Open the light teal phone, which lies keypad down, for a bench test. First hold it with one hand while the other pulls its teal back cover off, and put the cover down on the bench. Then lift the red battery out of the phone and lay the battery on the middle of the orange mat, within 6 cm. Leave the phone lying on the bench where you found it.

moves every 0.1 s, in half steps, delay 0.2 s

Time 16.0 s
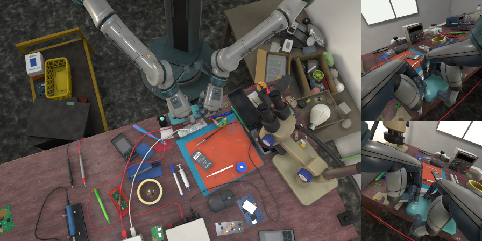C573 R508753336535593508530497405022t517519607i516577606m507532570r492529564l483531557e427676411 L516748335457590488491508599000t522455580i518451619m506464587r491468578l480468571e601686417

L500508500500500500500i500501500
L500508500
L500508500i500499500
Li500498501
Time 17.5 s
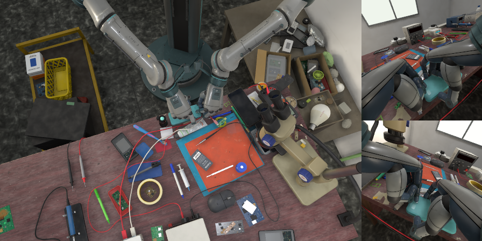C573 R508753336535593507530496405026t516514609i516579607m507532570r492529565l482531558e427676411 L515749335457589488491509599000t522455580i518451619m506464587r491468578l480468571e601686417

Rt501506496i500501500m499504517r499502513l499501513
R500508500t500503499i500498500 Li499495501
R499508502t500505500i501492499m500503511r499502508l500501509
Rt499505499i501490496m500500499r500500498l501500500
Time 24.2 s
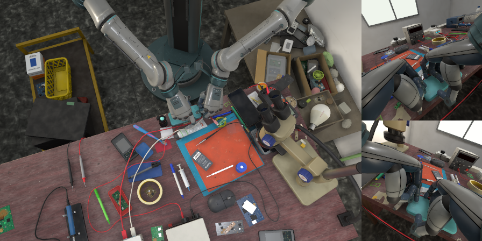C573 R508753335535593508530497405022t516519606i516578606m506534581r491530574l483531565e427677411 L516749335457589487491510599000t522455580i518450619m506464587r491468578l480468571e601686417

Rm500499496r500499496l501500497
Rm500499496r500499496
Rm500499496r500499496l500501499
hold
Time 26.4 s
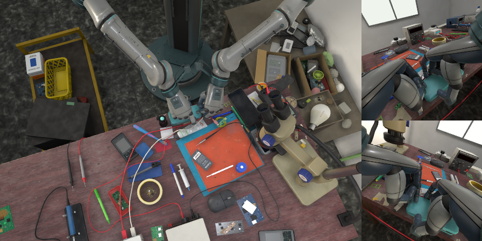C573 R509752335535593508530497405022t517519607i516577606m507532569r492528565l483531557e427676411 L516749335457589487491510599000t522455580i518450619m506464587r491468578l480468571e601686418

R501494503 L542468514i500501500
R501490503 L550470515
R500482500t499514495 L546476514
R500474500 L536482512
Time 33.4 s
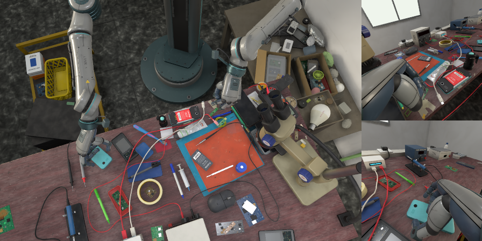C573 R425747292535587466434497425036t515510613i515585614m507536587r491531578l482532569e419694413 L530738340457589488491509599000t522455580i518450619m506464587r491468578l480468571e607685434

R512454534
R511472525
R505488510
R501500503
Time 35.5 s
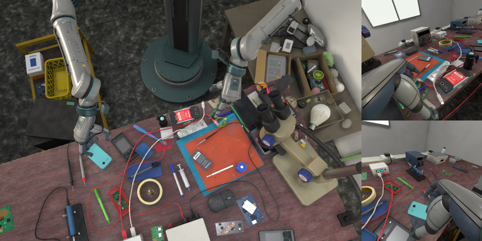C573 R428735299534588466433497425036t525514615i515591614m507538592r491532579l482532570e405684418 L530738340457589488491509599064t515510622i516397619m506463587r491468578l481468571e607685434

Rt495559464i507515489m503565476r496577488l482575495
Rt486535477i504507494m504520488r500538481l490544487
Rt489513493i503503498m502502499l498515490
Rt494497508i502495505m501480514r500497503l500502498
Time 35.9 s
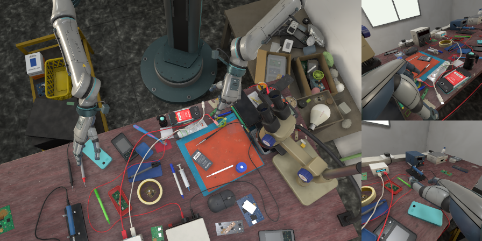C573 R428735299534588466433497425036t574587582i524635598m502641606r482625607l464598599e405684418 L530738340457589488491509599064t515510622i516397619m506463587r491468578l481468571e607685434

Rt489489515i502485513m500428516r502453520l501481511
Rt480483518i502481515m501400489r506407501l510442510
Rt474486511i501480514m501413460r508405470l517423487
Rt480491505i501487508m501454458r505439454l516437466
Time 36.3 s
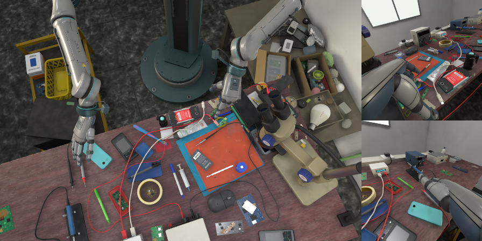C573 R428735299534588466433497425014t559596582i528631602m504618619r483624608l462610591e405684418 L530738340457589488491509599064t515510622i516397619m506463587r491468578l481468571e607685434

Rt490494501i500492504m500486476r502478467l511471468
Rt498497499m500497491r501495487l506493482
Rt500497500m500498493l502500495 Lt500499500i499501500
R508494509499494502500t500498501r500499497l501500497 L496500499t500488500i499511503
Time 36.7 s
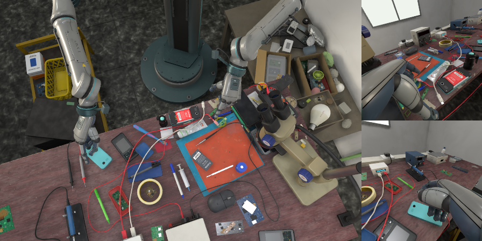C573 R428735299534588466433497425000t533582594i529612615m505531581r491528576l480530572e405684418 L530738340457589488491509599064t515510622i516397619m506463587r491468578l481468571e607685434

R521488524501486504500r500499497l501500498 L490502499501498498500i499510503
R536480542502478507500t500499501r500499497 L484504499501496498500t500490500i500508502
R547474554504472508500t499499500r500500497l501499499 L478504497501494496500t500492496i500507498
R554470559504468508500 L476504496501494496500t500489487i500511488
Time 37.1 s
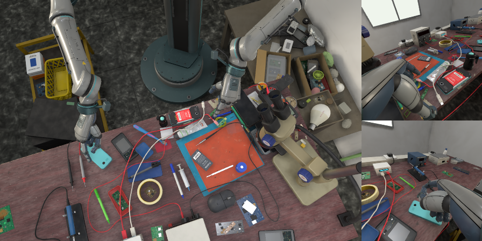C573 R430734301534588468437496422000t533579594i529610615m505529574r491526572l481529566e402682419 L529738340457590488490509599051t515501622i515405621m506463587r491468578l481468571e606685433

R556472559504466508500e469482523 L477504494499494496500i501513484
R560476559503466510500 L477506494499494496500t501491488i502510486
R561478555503466510500 L476506496501494496500i501503493
R566484554506466508500 L476506496501494496500t501494496i501502498
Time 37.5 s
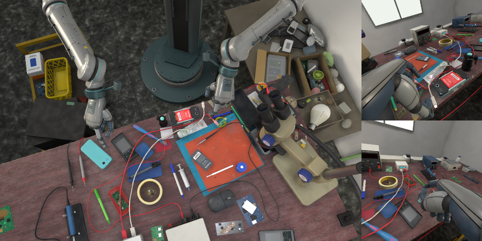C573 R441728314535591478457495410000t532578594i529610615m505529574r492526569l481528564e394677424 L524739339460591486486509599032t515488612i515418612m506463587r491468578l481468571e605685427

R568486553506466508500 L477504494499494496500t500495499i500504499m500501499r500501499l501500499
R571492552504466508500 L476504496499496496500t500499500i500501500m500501500r500501500l501500500
R574494549504466508500 L474504495501496496500m500500501
R577500548503468510500 L474506495501494496500i500499500m500499500
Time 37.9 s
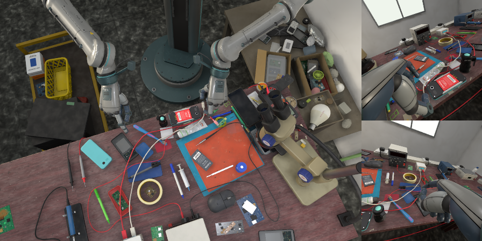C573 R455724327532594489481495402000t532578594i529610615m505529574r492526569l481528564e392673426 L519741338464592485482509598022t516481606i517423605m506464587r491468578l481468571e602685420

R579504546503468510500e520498486 L476506496501494496500t500500499
R577516546504466508500 L476506496501494496500
R572530542504468508500 L477504494501494496500
R557544530502476505500 L479504495501494496500
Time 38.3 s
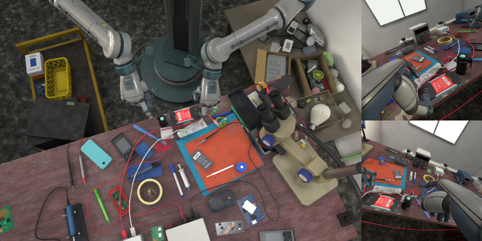C573 R474725339527596500510497400000t532578594i529610615m505529574r492526569l481528564e397671424 L513742336467593484478508597023t516481606i517423605m506464586r491469578l481468571e597685411

R535556516501484503500 L480504497
R515558505501492503500 L484504497499498497500
R509550503501496503500 L486504497499496497500
R506532502500498500500 L492502499
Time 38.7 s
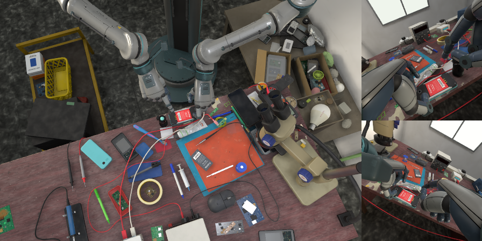C573 R484733344522597505525499403000t532578594i529610615m505529574r492526569l481528564e400674421 L509743336469594484475508596022t516480605i517423605m506463586r491469578l481468571e594685407

hold
hold
hold
R498504499 L498502499
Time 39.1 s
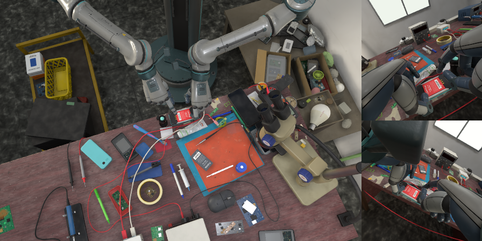C573 R486741345522597506527500404000t532578594i529610615m505529574r492526569l481528564e402678420 L507743335471594483473509596022t516480605i517423605m506463586r491469578l481468571e593685404

R492520497 L484512499502502501500
R487538495 L472524497504502499500
R489542496 L473532497
R492538497 L484530497
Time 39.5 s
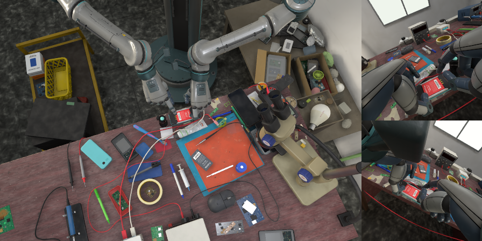C573 R485744345522597506527500404000t532578594i529610615m505529574r492526569l481528564e401680420 L505745335470594484474508596022t516480605i517423605m506463586r491469578l481468571e590685401

R498522499 L494518500
hold
hold
hold
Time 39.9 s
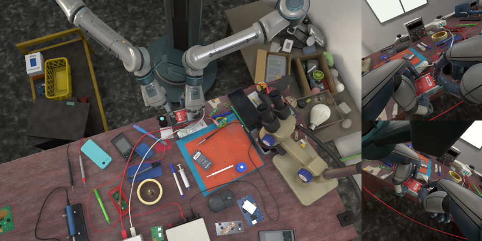C573 R483750344522597506527500404000t532578594i529610615m505529574r492526569l481528564e401682419 L502750335471594485474507596022t516480605i517423605m506463586r491469578l481468571e588686399

R500502500
R500506500
R499510502502498501500
R499510502
R500510500500500500500
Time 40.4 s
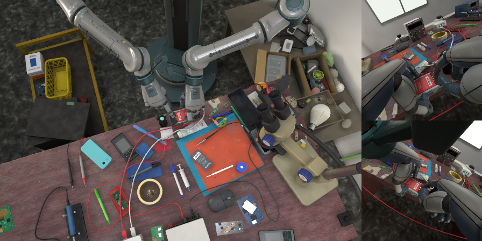C573 R483751344522597506527500404000t532578594i529610615m505529574r492526569l481528564e401683419 L502750335471594485474507596022t516480605i517423605m506463586r491469578l481468571e588686399

R500510500e501510498
R500508500e503512499
R500500500i500499501e498500499
Re505492498
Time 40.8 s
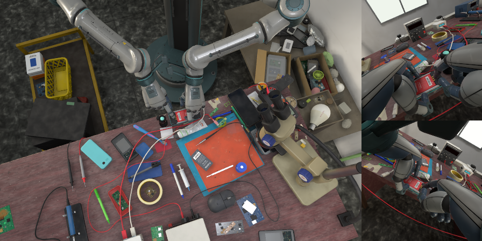C573 R483752344522597506528500404000t532578594i529611615m505529574r492526569l481528564e401683419 L502750335471594485474507596022t516480605i517423605m506463586r491469578l481468571e588686399

hold
hold
hold
Ri500501500
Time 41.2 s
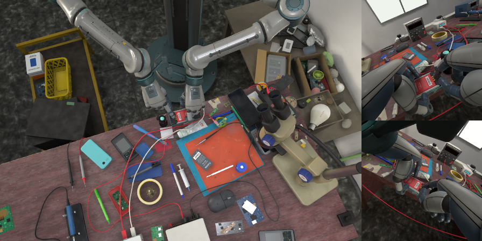C573 R483752344522597506528500404000t532578594i529610616m505529574r492526569l481528564e401683419 L502750335471594485474507596022t516480605i517423605m506463586r491469578l481468571e588686399

hold
hold
R500504500i499499500
R500506500i499498500
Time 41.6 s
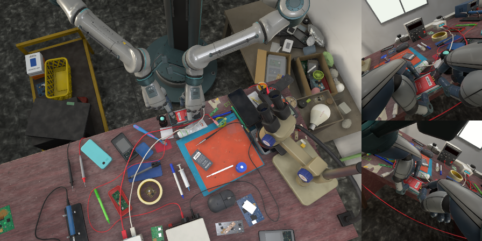C573 R483752344522597506528500404000t532578594i529611616m505529574r492526569l481528564e401683419 L502750335471594485474507596022t516480605i517423605m506463586r491469578l481468571e588686399

Ri499500499
hold
Ri499499500
hold
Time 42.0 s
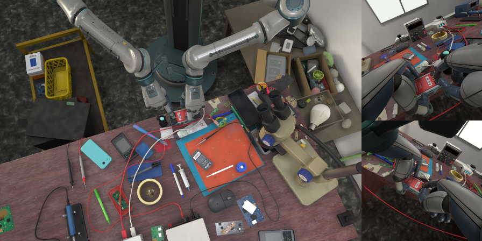C573 R483753344522597506528500404000t532578594i529612615m505529574r492526569l481528564e401683419 L502750335471594485474507596022t516480605i517423605m506463586r491469578l481468571e588686399

Ri499498501
hold
L501504496
Ri499498501 L502508494
Ri499497501 L500510494
L499508496
L500506500
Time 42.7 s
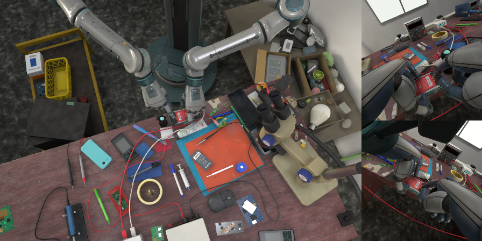C573 R483753344522597506528500404000t532578594i529611615m505529574r492526569l481528564e401683419 L502751334471594485474507596022t516480605i517423605m506463586r491469578l481468571e588686399

Ri499497502 L502506501
hold
hold
hold
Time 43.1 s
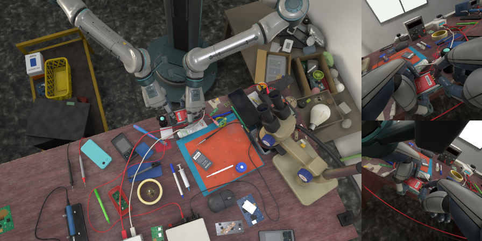C573 R483753344522597506528500404000t532578594i529611615m505529574r492526569l481528564e401683419 L502752334471594485474507596022t516480605i517423605m506463586r491469578l481468571e588687398

hold
L499502497
L499504497
Ri499497501 L501506498
hold
Ri499496502 Li499500501
